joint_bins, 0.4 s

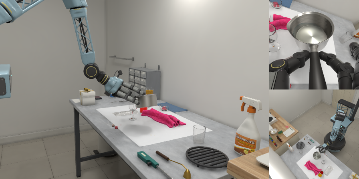R joints -29 48 -7 121 -137 42 -116, 760 150 185, 77 -21 -60, -3 -96 29, 18, tips 0 -22 175, 30 95 176, 0 19 177, -30 94 176. Torso joints 612. Camera 197 -891 479, 48 86 -20, 87 -48 2

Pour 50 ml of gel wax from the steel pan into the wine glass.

114 131 122 124 148 131 112 5 128 128 128 128 128 128 128 128 128 128 128 128 128
